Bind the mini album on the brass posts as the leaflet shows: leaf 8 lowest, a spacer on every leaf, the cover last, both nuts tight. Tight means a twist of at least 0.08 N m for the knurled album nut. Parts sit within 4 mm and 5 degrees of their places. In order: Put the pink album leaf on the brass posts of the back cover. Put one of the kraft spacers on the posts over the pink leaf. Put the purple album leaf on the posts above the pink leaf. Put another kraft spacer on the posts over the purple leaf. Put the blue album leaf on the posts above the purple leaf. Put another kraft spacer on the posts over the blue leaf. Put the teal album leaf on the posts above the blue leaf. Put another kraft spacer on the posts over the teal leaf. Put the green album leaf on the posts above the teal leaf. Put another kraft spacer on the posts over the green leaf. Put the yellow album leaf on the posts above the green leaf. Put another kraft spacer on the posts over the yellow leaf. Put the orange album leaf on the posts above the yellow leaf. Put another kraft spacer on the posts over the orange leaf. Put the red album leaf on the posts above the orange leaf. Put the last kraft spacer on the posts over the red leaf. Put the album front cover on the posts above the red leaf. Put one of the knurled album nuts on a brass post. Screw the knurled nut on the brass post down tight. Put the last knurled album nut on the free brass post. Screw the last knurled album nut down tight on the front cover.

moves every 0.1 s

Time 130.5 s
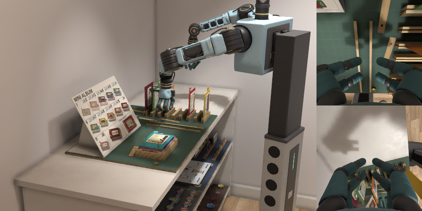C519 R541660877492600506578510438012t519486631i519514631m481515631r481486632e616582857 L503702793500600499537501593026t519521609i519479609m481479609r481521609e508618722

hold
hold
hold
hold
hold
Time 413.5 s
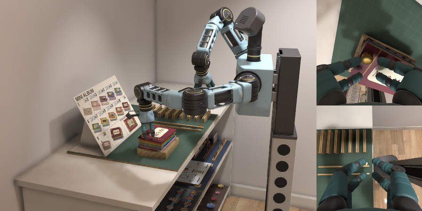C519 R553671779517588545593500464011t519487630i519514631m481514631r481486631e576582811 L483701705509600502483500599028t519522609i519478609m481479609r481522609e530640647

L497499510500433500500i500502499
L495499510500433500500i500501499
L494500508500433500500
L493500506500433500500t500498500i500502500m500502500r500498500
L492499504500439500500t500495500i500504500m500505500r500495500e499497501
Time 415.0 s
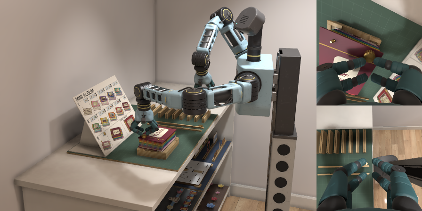C519 R553671779517588545593500464011t519487630i519514631m481514631r481486631e576582811 L478700709500600509400500501013t519515608i519486606m481489606r481511606e529640648

Lr500502501
L502502500
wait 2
L502502500500502500500
L503502500500507500500
L503502500500512500500
L504502500500514500500
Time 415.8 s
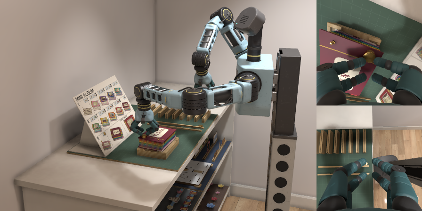C519 R553671779517588545593500464011t519487630i519514631m481514631r481486631e576582811 L478700709501600508400500507013t519515608i519486606m481487607r481513607e529640648

L504502499501515500500
L504502499501516500500
L503502498501516500500
L503502498500515500500
L502502498500512500500
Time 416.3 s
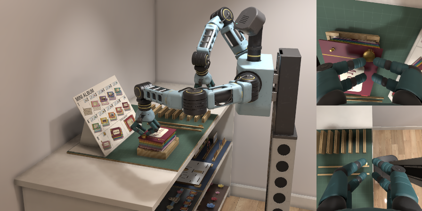C519 R553671780517588544593500464011t519487630i519514631m481514631r481486631e576582811 L480700709502600508404500529012t519514608i519486606m481487607r481513607e529640648

Li500500502
hold
hold
L500502498
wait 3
L501500500i500500501
L501499501t500501500i500499500
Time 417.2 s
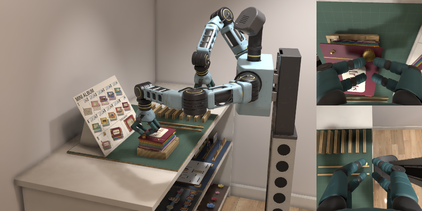C519 R553671780517588545593500464011t519487630i519514631m481514631r481486631e576582811 L480700709503600508406500534011t519514607i519486606m481487607r481513607e529641648

L501499500t500503500i500497500m500497500r500503500
L501499498t500505500i500495500m500495500r500505500
L501500496t500508501i500491502m500491501r500509501
L501500495i500490503m500492502r500508502
Lt500505501i500494502m500494502r500506502
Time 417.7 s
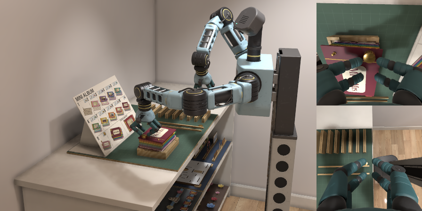C519 R553670779517588545593500464011t519487630i519514631m481514631r481486631e576582811 L480701708503600508406500534027t519522608i519479608m481480608r481520607e530641647

L501500499m500496501r500504501
Lm500498501
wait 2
L501500500
L501501500t500497499i500504499m500504498r500496499
Lt500499500i500500501m500501499r500500501
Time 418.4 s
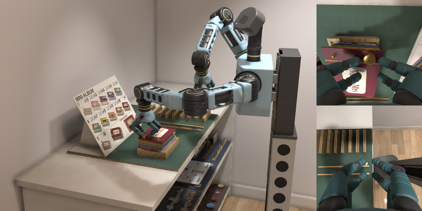C519 R553670779517588545593500464011t519487630i519514631m481514631r481486631e576582811 L480701708503600508406500535031t519523608i519477608m481477609r481523608e530641647

L501501500t500497499i500505498m500505498r500495498
Lt500501501i500500501m500500501r500500501
Lt500497499i500506498m500505498r500494498
Lt500496501i500503501m500503501r500497501
Li500504501m500504501r500496501
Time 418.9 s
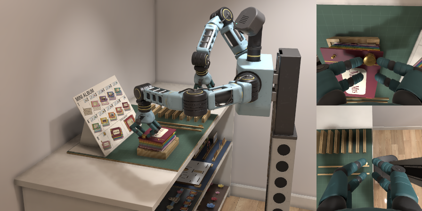C519 R553671779517588545593500464011t519487630i519514631m481514631r481486631e576582811 L480701707503600508406500535022t519520608i519482608m481482607r481518608e530641647

Lt500496501i500504501m500503502r500496501
Lt500498499i500503499m500502499r500497499
Lt500493495i500510493m500509493r500490493
Lt500489491i500516487m500515488r500485488
Lr500488490
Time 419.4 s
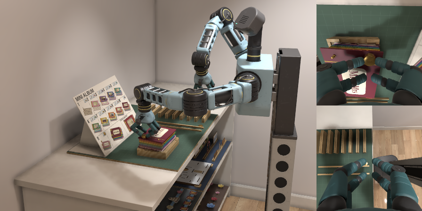C519 R553671779517588545593500464011t519487630i519514631m481514631r481486631e576582811 L480702707503600508406500535016t519517608i519484608m481491603r481509603e530641647

Lt500489494i500515490m500508496r500493496
Lt500491496i500514492m500502501r500498501
Lt500492497i500512493m500501502r500499502
Lt500493497i500511494m500500502r500500502
Lt500494497i500509494m500499501r500501501
Lt500495498i500507496m500497502r500503502
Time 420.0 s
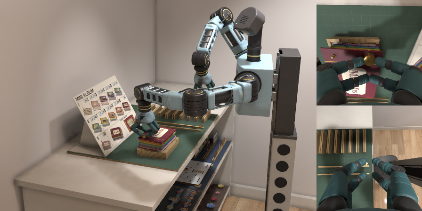C519 R553671779517588545593500464011t519487630i519514631m481514631r481486631e576582811 L480701707503600508406500535016t519516609i519484608m481493604r481507604e530641647

Lt500496498i500506497m500496502r500504502
Lt500497498i500505497m500496502r500504502
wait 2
Lt500495498i500507497m500501500r500499500
L502500500500499500500t500494497i500508495m500503498r500497498
L503499499
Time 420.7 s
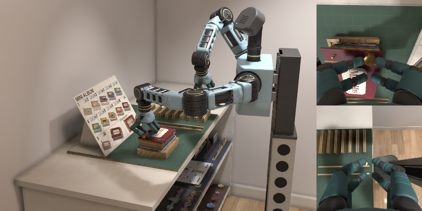C519 R553671779517588545593500464011t519487630i519514631m481514631r481486631e576582811 L480701707503600508406500534016t519517609i519484609m481490606r481510606e530641647

L504499498500498500500t500495497r500499499
L504499498m500500501
L504499498500498501500t500496498i500507496m500499501r500501501
L504499498500498501500i500506496m500498501
L504499498500498500500i500506497r500502501
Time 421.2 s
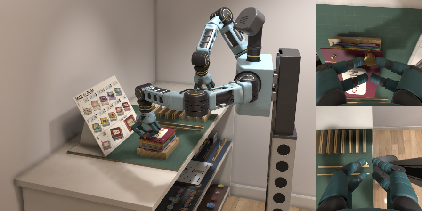C519 R553671779517588545593500464011t519487630i519514631m481514631r481486631e576582811 L481701706502600508405499532017t519517609i519484609m481491606r481509605e531641645

hold
L503499499500499500500
L503499499500499500500i500506496r500499500
Li500507496m500501500
L503499499500499500500t500495497
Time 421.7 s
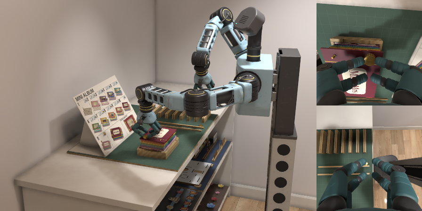C519 R553671779517588545593500464011t519487630i519514631m481514631r481486631e576582811 L482701706503600509405500530017t519517609i519484609m481490606r481510606e532641645

hold
hold
Li500506496r500501500
Lm500499500
Lt500496498
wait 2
L501500500
Lt500495497i500507496m500501500r500499500
L501501501
L501501501
L501502501
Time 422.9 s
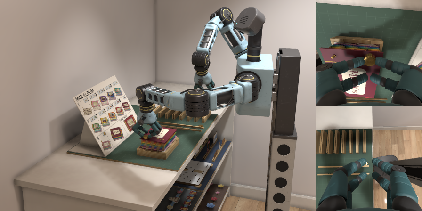C519 R553671779517588545593500464011t519487630i519514631m481514631r481486631e576582811 L482702706502600509405500530016t519517609i519484609m481490606r481509606e532641645

L500502501
hold
Li500506497m500499500r500501500
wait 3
Li500506496m500501499r500499499
L501500500500501500500t500495497i500507496
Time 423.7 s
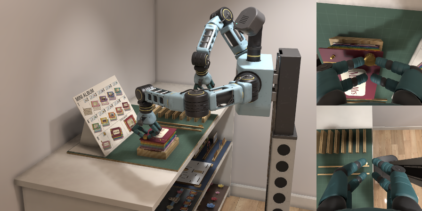C519 R553671779517588545593500464011t519487630i519514631m481514631r481486631e576582811 L481702706503600509405500530016t519517609i519485608m481490606r481510606e531641645

hold
L501500499
hold
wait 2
Lt500493496i500509494m500503499r500497499
Lt500489492i500515488m500509494r500492494
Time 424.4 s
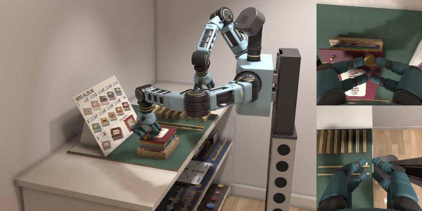C519 R553671779517588545593500464011t519487630i519514631m481514631r481486631e576582811 L481702706503600508405500531016t519517609i519485608m481492605r481508605e531641645

L501499500t500486489i500519484m500512490r500488490
Lt500486490m500509492r500491492
L501499500500501501500t500486491i500520485m500509494r500491494
L502499500500504501500m500508494
L502499500500507500500i500520484
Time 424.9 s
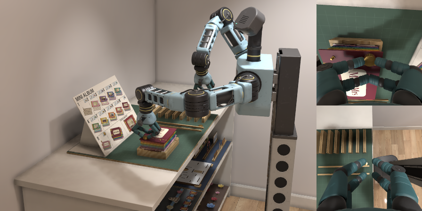C519 R553671779517588545593500464011t519487630i519514631m481514631r481486631e576582811 L481702706502600508406500533015t519516608i519485608m481495603r481505603e531641645

L503499499500510500500
L503499499500513500500
L503499498500515500500
L503499498500516500500
L503499497501517500500
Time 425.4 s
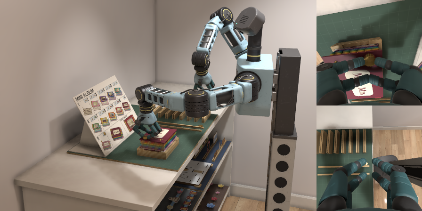C519 R553671779517588545593500464011t519487630i519514631m481514631r481486631e576582811 L482702705505600507414500551015t519516608i519485608m481495603r481505603e531641645

L503499498501517500500
L503499498500512500500
L502499499
hold
hold
hold
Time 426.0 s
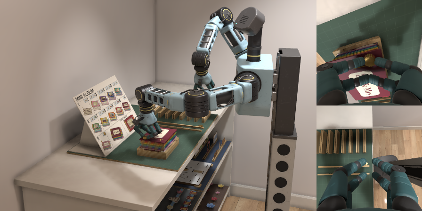C519 R553671779517588545593500464011t519487630i519514631m481514631r481486631e576582811 L483702705506600507421500561014t519516608i519486608m481495603r481505603e531641645

L502499499500507501500
L503499498500514501500
L504499498500520500500
L504499498500520500500
L503499498500515500500
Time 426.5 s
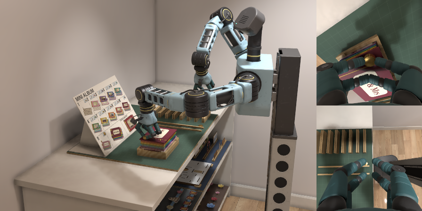C519 R553671779517588545593500464011t519487630i519514631m481514631r481486631e576582811 L484702704507600506435500576014t519516608i519486608m481495603r481505603e532642645

L502499499
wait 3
Lt500492496i500511493m500504497r500496497
Lt500500501i500500501m500501500r500500501
Lt500502500i500498500m500498500r500502500
Lt500504499i500496499m500496500r500504500
Lt500506499i500494499m500489501r500511501
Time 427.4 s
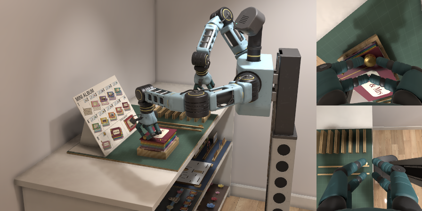C519 R553671779517588545593500464011t519487630i519514631m481514631r481486631e576582811 L484702704507600505439500579021t519520609i519482609m481491604r481508604e532642645

Lt500506500i500493500m500488503r500512503
Lt500503500i500497500m500490504r500511504
Lt500499500m500493503
L501496502500494500500t500500501i500498500m500494502r500506502e499496501
L499491503500484500500e499494501
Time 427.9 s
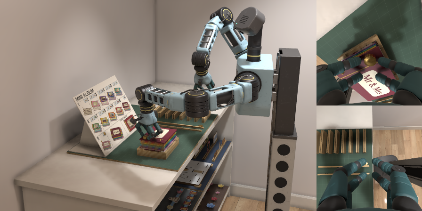C519 R553670779517588545593500464011t519487630i519514631m481514631r481486631e576582811 L484702704507600506436500577030t519523609i519477609m481478608r481521608e532641645

L498483504500475500500t500501500m500497501
L497477504500470500500r500502501
L498473503500474500500
L499471502500484500500
L500472501500493500500
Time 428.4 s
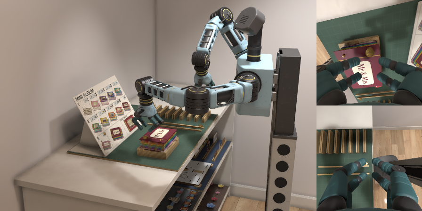C519 R553671779517588545593500464011t519487630i519514631m481514631r481486631e576582811 L482692705504600508414500551032t519524609i519476609m481477609r481524609e532638644

L501475501
L501480501
L501485501
L501490501
hold
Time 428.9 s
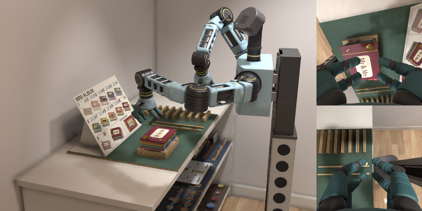C519 R553671779517588545593500464011t519487630i519514631m481514631r481486631e576582811 L482685705504600508414500551032t519524609i519476609m481477609r481524609e532636645

hold
hold
R506488500 L510502511500505500500
R511476499e508498512 L520505522500511500500
R517461498e512497519 L532508535500517500500
R520452497 L539510542500520500500
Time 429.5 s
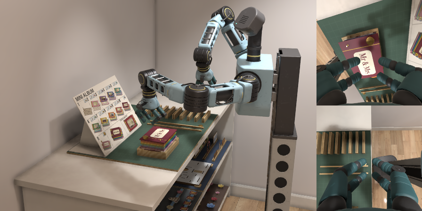C519 R556664779517588545593500464011t519487630i519514631m481514631r481486631e578581815 L487686711505600507419500559032t519524609i519476609m481477609r481524609e531636646

R522445497 L542511547500523500500
R523443496 L543512548500524500500
R523445496 L544512548501524500500e486501526
R522449496e512498510 L544512548501524500500
R518459498e505500508 L544512548501524500500
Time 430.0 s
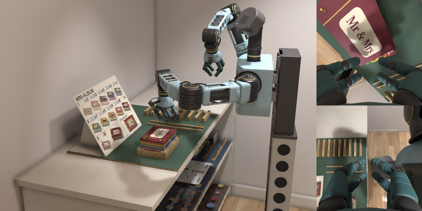C519 R565641777516588544593501464011t519487630i519514631m481514631r481486631e588578820 L505692731507600505444500583032t519524609i519476609m481477609r481524609e525637655

R513470499 L544512548500524499500
R507483500 L544512548500524499500
L544512548501524499500
L544512548501524500500
L544512548501524500500
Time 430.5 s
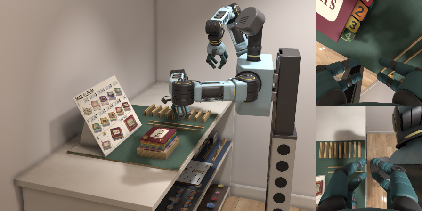C519 R568633776517588545593500464011t519487630i519514631m481514631r481486631e589577821 L524697751509600502477500597032t519524609i519476609m481477609r481524609e519639674

L544512548501524500500
L544512548501524500500
L544512548501524500500
L544512547501523500500
L542512546501522500500
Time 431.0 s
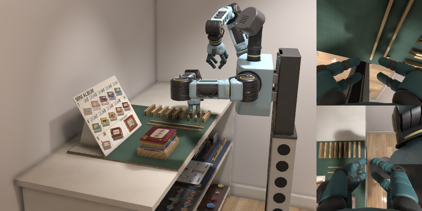C519 R568633776517588545593500464011t519487630i519514631m481514631r481486631e589577821 L543702771509600498512501599032t519524609i519476609m481477609r481524609e519642699

L539512542501521500500
L528515530501516500500
L516517517501511500500
R501499498 L506513506
hold
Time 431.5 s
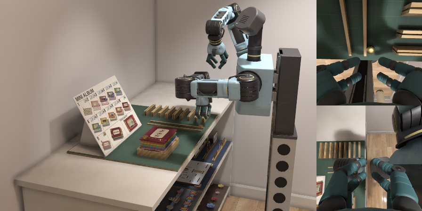C519 R568633777517588544593500464011t519487630i519514631m481514631r481486631e589577821 L553709783508600496534501594032t519524609i519476609m481477609r481524609e524645713

L501502499501501500500
hold
hold
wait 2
R501500499
L500500498
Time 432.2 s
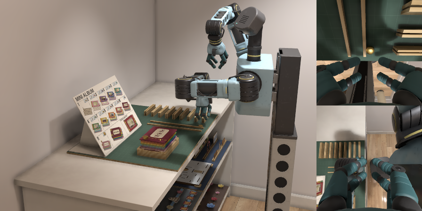C519 R568633776517588544593500464011t519487630i519514631m481514631r481486631e589577821 L553709783509600497535500594032t519524609i519476609m481477609r481524609e524646713

R501500498
L500500498
hold
R501500499
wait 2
L500499501500493500500
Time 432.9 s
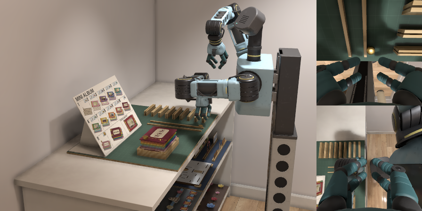C519 R568633776517588544593500464011t519487630i519514631m481514631r481486631e589577821 L553709783509600497535500594032t519524609i519476609m481477609r481524609e524646713

L500498502500485500500
L500497503500479500500
L500497503500477500500
L500497504500477500500
L499497504500476500500
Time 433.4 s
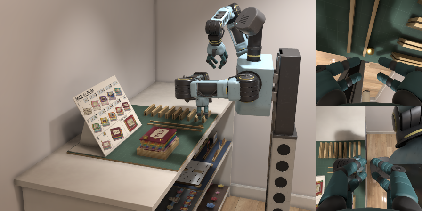C519 R568633776517588544593500464011t519487630i519514631m481514631r481486631e589577821 L553709784509600499508500600032t519524609i519476609m481477609r481524609e524646713

L500497504500476500500
L500497504501476500500
L500497504501476501500
L500497504500476501500
L500497503500477500500
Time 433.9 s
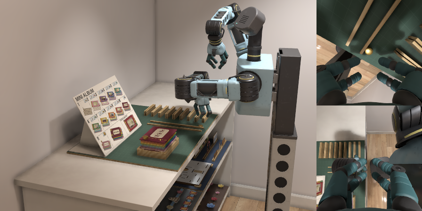C519 R568633776517588544593500464011t519487630i519514631m481514631r481486631e589577821 L552708786508600503472500596032t519524609i519476609m481477609r481524609e524645713

L500497504500477500500
L499497504500476500500
L499497504500476500500
L499497504500476500500
L500497503500476500500
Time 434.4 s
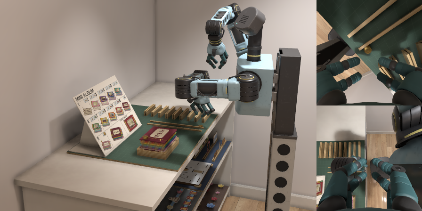C519 R568633776517588544593500464011t519487630i519514631m481514631r481486631e589577821 L552706789507600505441500581032t519524609i519476609m481477609r481524609e524645713

L500499503500476500500
L500501502500477500500
L500504502500477500500
L501507501500477500500
L501508500500479500500
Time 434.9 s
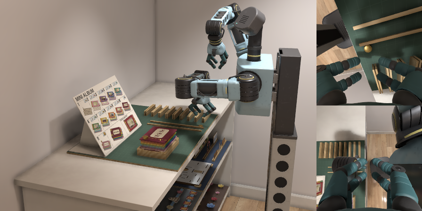C519 R568633776517588544593500464011t519487630i519514631m481514631r481486631e589577821 L552707790505600507417500555032t519524609i519476609m481477609r481524609e525645714

L501507499500483500500
L501504499500489500500
hold
hold
hold
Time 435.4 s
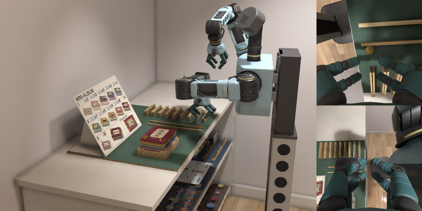C519 R568633776517588544593500464011t519487630i519514631m481514631r481486631e589577821 L552709790504600508409500541032t519524609i519476609m481477609r481524609e525646714

hold
L501512499
L501524499
L501531499
L501528499
L501521499
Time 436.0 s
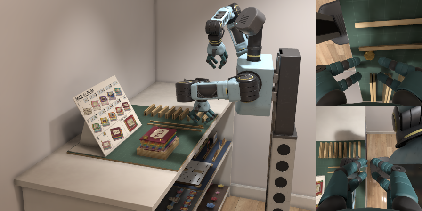C519 R568633776517588544593500464011t519487630i519514631m481514631r481486631e589577821 L552718790504600508409500541032t519524609i519476609m481477609r481524609e526650714

L501514499
L501507499501500501500
hold
hold
hold
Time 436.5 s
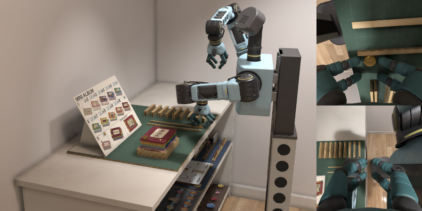C519 R568633776517588544593500464011t519487630i519514631m481514631r481486631e589577821 L552722790503600508409499541032t519524609i519476609m481477609r481524609e526652714

hold
hold
L501501499
hold
hold
Li500500501
hold
L501500500t500499501
L501499501
Li500499501
L501500501
hold
L501501500t500501500
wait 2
Lt500495500i500505500m500505500r500495500
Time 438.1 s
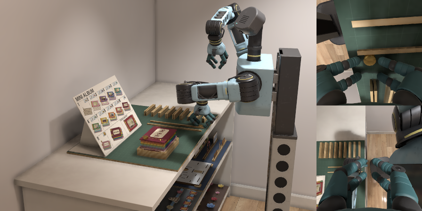C519 R568633776517588545593500464011t519487630i519514631m481514631r481486631e589577821 L552722790503600508409499541031t519524609i519476609m481477609r481524609e526652715

hold
Lt500495500m500505500r500495500
Lt500495500i500505500m500505500r500495500
Lt500495500i500505500m500505500r500495500
Lt500499500i500501500m500501500r500499500
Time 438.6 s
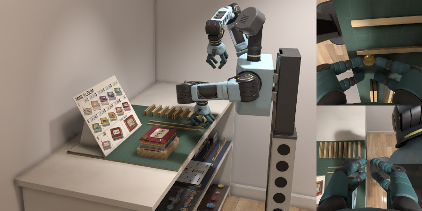C519 R568633776517588544593500464011t519487630i519514631m481514631r481486631e589577821 L552722790503600508409499541019t519517609i519482609m481484609r481517609e526652715

Lt500497497i500506496m500505496r500494496
Lt500493494i500512491m500510492r500489491
Lt500491493i500514490m500512490r500487490
Lt500492495i500512492m500508494r500492494
Lt500492496i500512493m500504499r500497499
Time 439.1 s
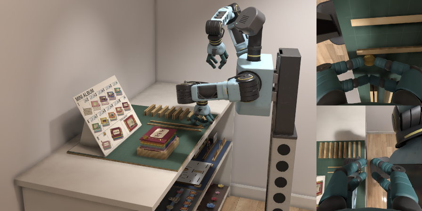C519 R568633776517588544593500464011t519487630i519514631m481514631r481486631e589577821 L552722790503600508409499541015t519515607i519484607m481493601r481506601e526652715

Lt500493497i500510494m500501502r500500502
Li500509495m500500502r500501502
Lt500495498i500508496m500499502r500501502
Lt500496498i500507497m500498502r500502502
Li500506497m500497502r500503502
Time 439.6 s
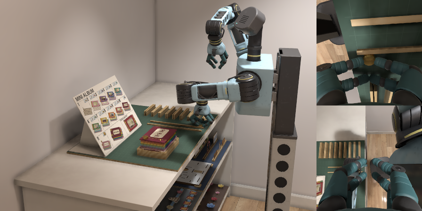C519 R568633776517588544593500464011t519487630i519514631m481514631r481486631e589577821 L552722790503600508409499541016t519516608i519484608m481492605r481508604e526652715

L500496498t500497499i500505498m500497502r500503502
L500491498i500504498m500497502r500503502
L500483498
L500475498t500498499i500503498m500497501r500503501
L495470489m500497501r500503501
